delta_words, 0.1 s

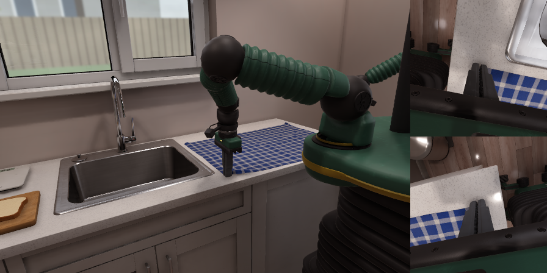R 646 413 1137, -2 100 5, 43 5 -90, 3. L 60 413 861, -2 100 5, -42 -6 91, 3. Base. Camera 1339, -2 30 95, 100 5 0

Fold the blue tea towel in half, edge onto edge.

R right 2 up 50 near 6 tipaway 0 open 1 L right 4 up 49 near 8 tipaway 0 open 1 B500500500
